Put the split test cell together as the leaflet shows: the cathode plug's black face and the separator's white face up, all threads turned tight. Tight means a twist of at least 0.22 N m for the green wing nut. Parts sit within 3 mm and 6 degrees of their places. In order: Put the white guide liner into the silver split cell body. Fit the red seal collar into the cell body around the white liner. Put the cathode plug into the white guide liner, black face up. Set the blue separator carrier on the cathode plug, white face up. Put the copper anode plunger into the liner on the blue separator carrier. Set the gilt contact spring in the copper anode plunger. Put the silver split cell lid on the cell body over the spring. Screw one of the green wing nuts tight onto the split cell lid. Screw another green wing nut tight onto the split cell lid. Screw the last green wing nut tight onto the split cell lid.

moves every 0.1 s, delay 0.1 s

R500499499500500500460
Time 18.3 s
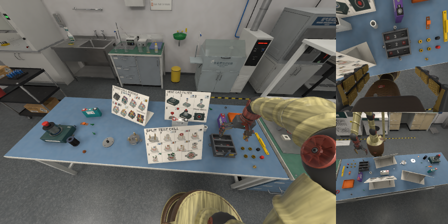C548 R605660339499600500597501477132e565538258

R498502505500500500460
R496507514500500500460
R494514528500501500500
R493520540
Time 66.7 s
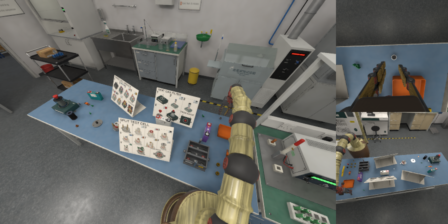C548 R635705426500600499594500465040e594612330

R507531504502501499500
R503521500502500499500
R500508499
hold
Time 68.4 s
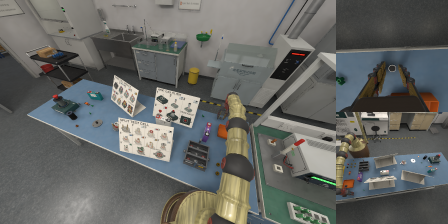C548 R637724428501600502593500465040e596628332

hold
hold
R499498498
hold
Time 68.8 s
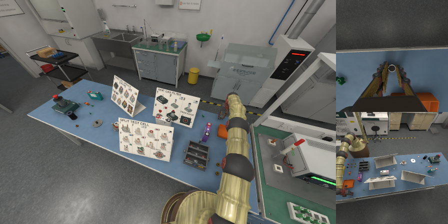C548 R637723428500600502593500465023e596628332

hold
hold
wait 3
R497497496
R497497495
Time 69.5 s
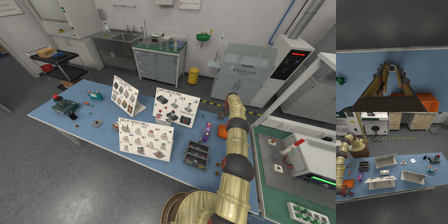C548 R638723428500600502593500465022e597628332

hold
hold
hold
R498488496
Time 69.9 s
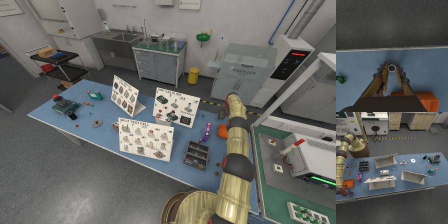C548 R637723428501600502594500465022e596626332

R496475494499500500500
R493459489
R489452483499499500500
R485448477
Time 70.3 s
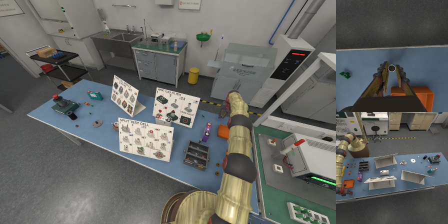C548 R636716426501600501594500465022e595618330

R483449474
R482452472499499501500
R482453472
R481453472499499501500
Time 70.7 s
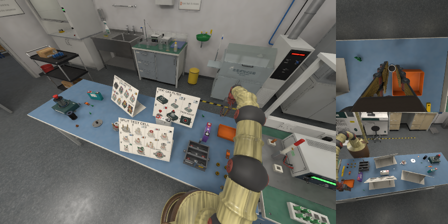C548 R630696417501600502594500466022e591593323

R481453472499499500500
R481453471
R480453471499499501500
R480454471499499501500
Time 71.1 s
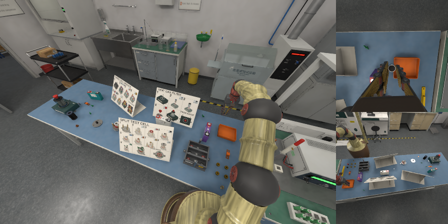C548 R623678406501600502594500467022e585574312

R480454471
R481456470498499500500
R482459472
R486468478499499501500
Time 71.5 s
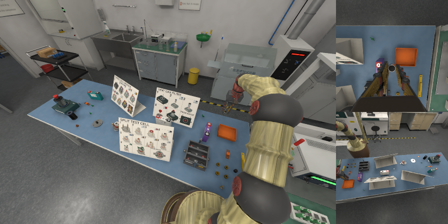C548 R615660395501600501595500468022e579559299

R491478485
R496489492
hold
R500498499
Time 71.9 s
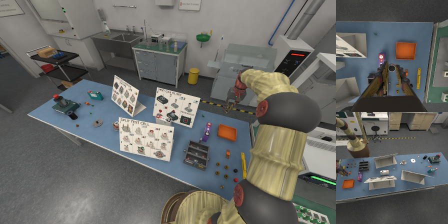C548 R611651389500600501595500469022e576553293

hold
hold
hold
hold
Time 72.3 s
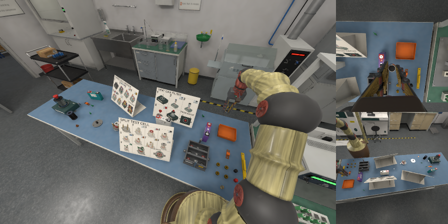C548 R611651388500600500595500469022e576553292

R501499500
hold
hold
hold
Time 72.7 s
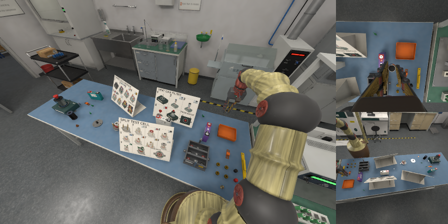C548 R611651389500600500595500469022e576553293

hold
B500501500
B501506500
B501512500
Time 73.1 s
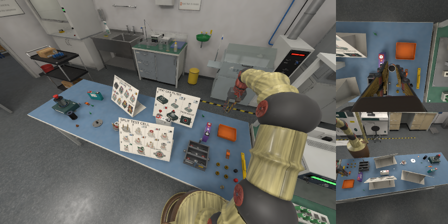C548 R611651389500600500595500469022e576553293

B502520500
B502526500
B504533500
B504539500
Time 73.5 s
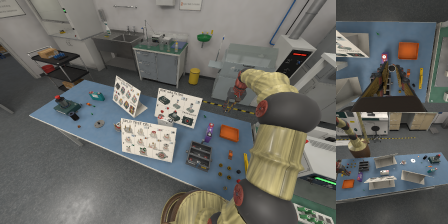C548 R610651389499600501595501469022e575554293

B505546500
B505551500
B506557500
B506561500
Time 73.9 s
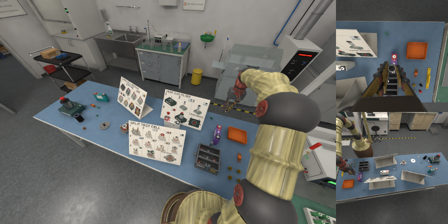C548 R611651389499600500595501469022e575554293

B506565500
B507569500
B507573500
B508575499
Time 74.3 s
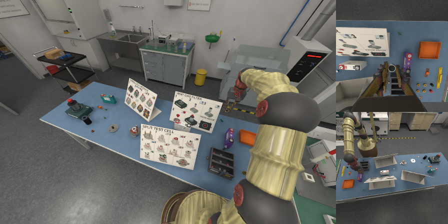C548 R611651389500600500595501469022e575553293

B508577500
B508578500
B507579500
B508579500
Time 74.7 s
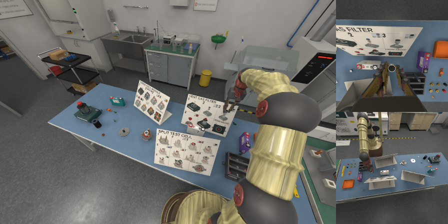C548 R611651389500600500595501469022e576553293

B508579500
B508578500
B507576499
B507573500
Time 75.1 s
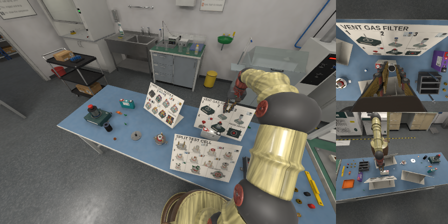C548 R611651389500600500595500469022e576553293

B507570500
R502498498500500500500 B507567500
B507563500
B506559500
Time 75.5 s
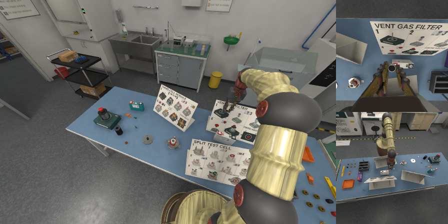C548 R611651389500600500595500469022e576553293

B505553500
B504548499
B504542500
B504536500
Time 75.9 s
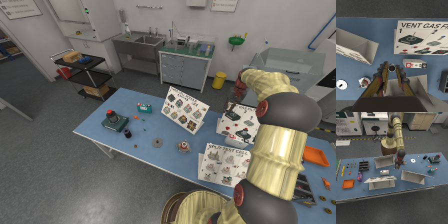C548 R612651388500600500595500469022e577553292

B503529500
B502522500
B501516500
B501509500
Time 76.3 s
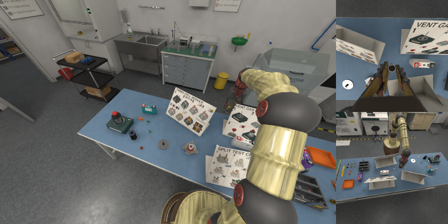C548 R612651389500600500595500469022e577553293

hold
hold
hold
hold
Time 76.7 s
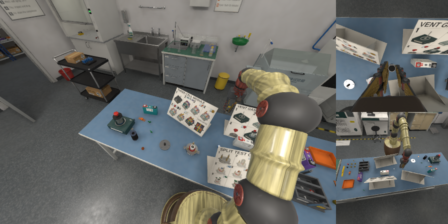C548 R612651389500600500595500469022e576553293

hold
hold
hold
hold
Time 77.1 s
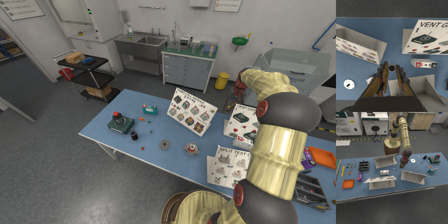C548 R611651389500600500595500469022e576553293

R492503493500499500500
R483509486
R471516478500497500500
R464520473500496500500
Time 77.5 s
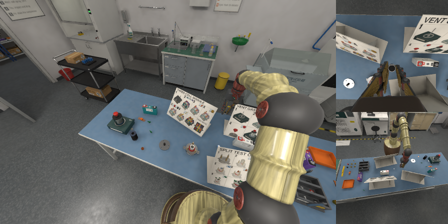C548 R607654385500600500595500470022e574552291

R459524469500496500500
R458525469500496500500
R458526469500496501500
R459526469500496501500
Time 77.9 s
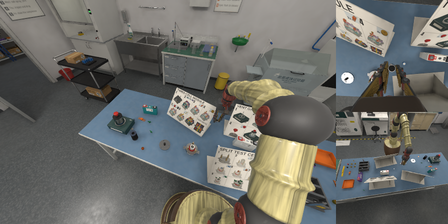C548 R591664374501600501597499476022e567548284

R459526468499496501500
R459525468499496501500
R458526469500496501500
R459527469500496501500
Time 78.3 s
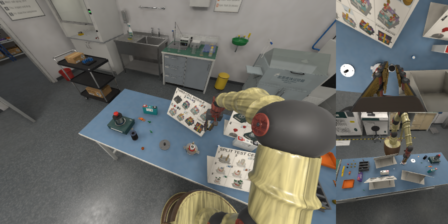C548 R574675362500600500598500481022e561546278

R460528470500496501500
R463530471500496501500
R467534474500496501500
R473535479500497501500
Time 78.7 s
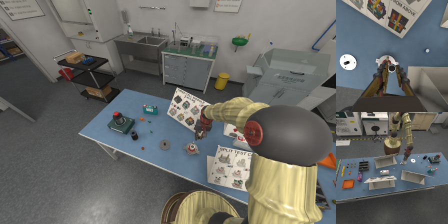C548 R559688351501600500599500486022e556546275

R483530486500497501500
R492522493
R499511497
hold
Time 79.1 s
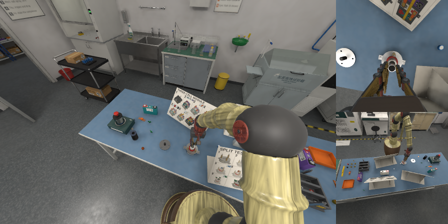C548 R552699347500600500599500490022e553549279

R501498499500500500500
hold
hold
R501505499
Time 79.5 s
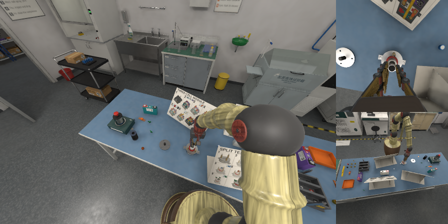C548 R552700347500600500599500490022e553550280

R501512498
R501516497
R501513498
R501510499
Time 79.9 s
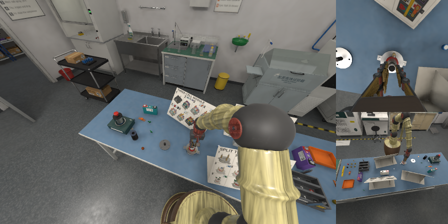C548 R552705346500600499599500490022e553552282

R500508499
hold
R500501498
hold
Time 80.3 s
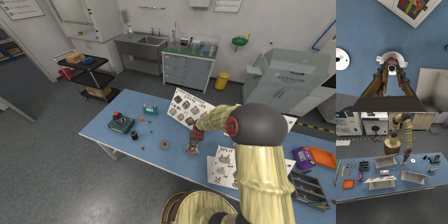C548 R552708346500600500599500490022e553554285

hold
R501498499
hold
hold
R502499500
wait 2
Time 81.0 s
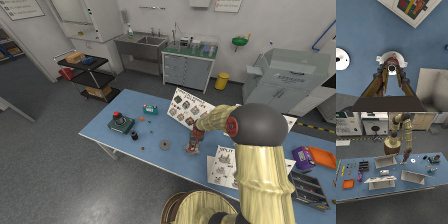C548 R552708346500600500599500490022e553554285

hold
R500498499500500500510
R500498499500500500509
hold
hold
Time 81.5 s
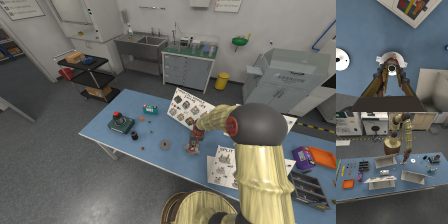C548 R552708347500600500599500490023e553554285

hold
hold
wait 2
R501488498500500500510
R503477499
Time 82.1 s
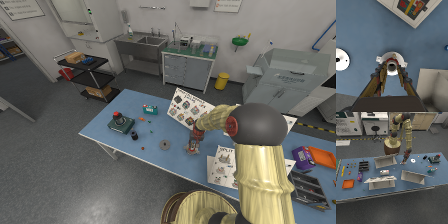C548 R552708347500600500599500490031e553554285

R509466502
R518464505500499500500
R531466511
R542474514500499500500
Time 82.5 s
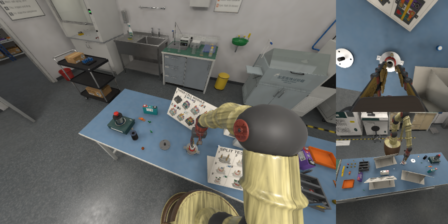C548 R556697348500600500600500490033e555549279

R550484516
R554494514500499500500
R555503511500499499500
R554511507500499499500
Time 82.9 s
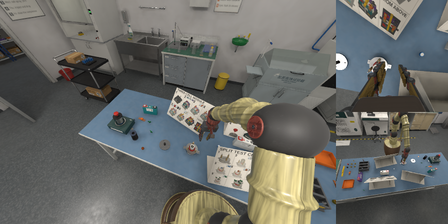C548 R574690354499600500600501491041e562548279

R552519502500499499500
R550525499
R547531495500499499500
R543534493500498499500
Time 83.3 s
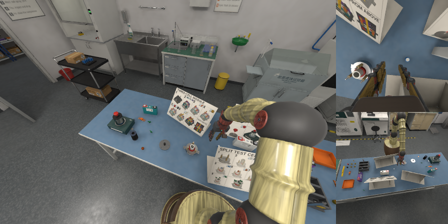C548 R594697356499600500600501493041e571554285

R537537492
R529537493
R517532495
R507523497501499499500
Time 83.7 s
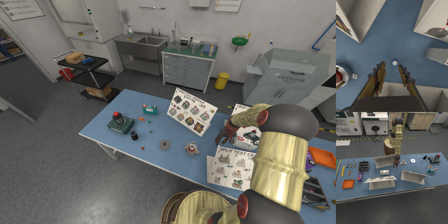C548 R609711354499600499600501494041e581562292

R501511498
hold
hold
hold
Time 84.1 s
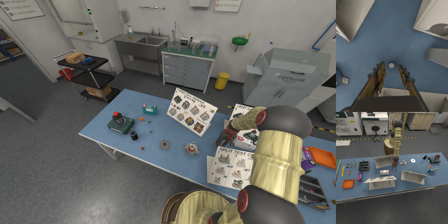C548 R611718353499600500600501495041e583566294

hold
hold
hold
R499499500
hold
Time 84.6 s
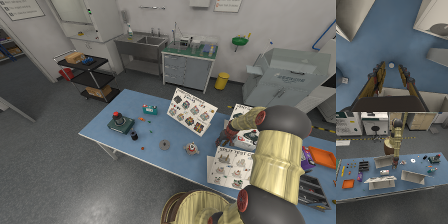C548 R611718353500600500600500495041e583566295

R499499499
hold
hold
R499505500
R498510500
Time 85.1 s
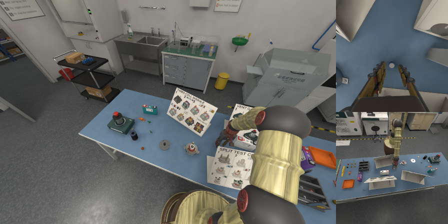C548 R611718353500600500600500495041e583566295

R498513499
R499510500
R500506499
hold
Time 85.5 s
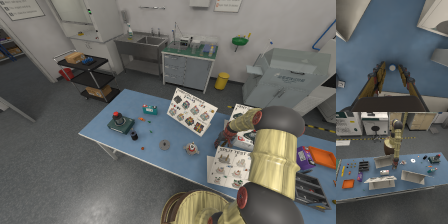C548 R611724353500600500600500495041e584569297

hold
R500498499500500500471
hold
hold
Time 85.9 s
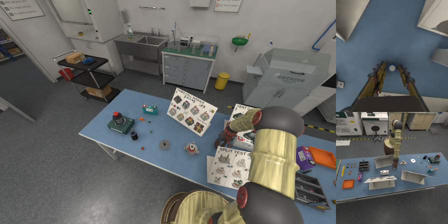C548 R611724353500600500600500495041e584569298

hold
hold
hold
hold
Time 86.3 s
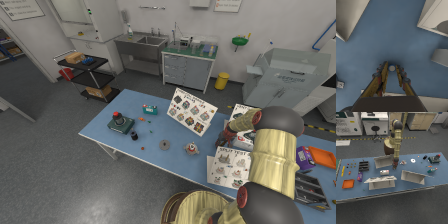C548 R611724353500600500600500495023e584570298

hold
hold
hold
R497487500
